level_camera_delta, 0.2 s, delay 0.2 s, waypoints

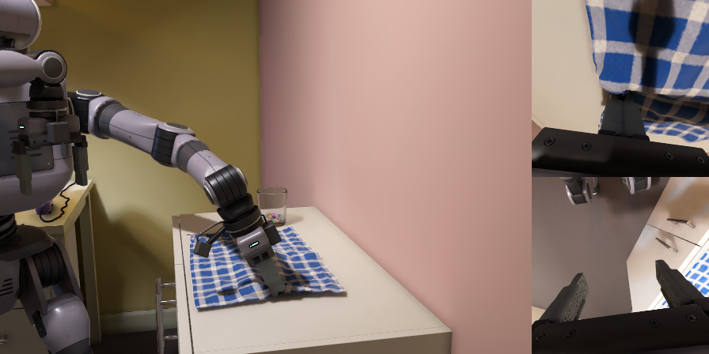R -391 203 974, 0 100 0, 70 0 72, 94. L 15 389 925, 41 91 5, -13 0 99, 5. Camera 1207, 0 20 98, 100 1 0

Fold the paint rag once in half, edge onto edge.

R500500500 L499502509500500501495
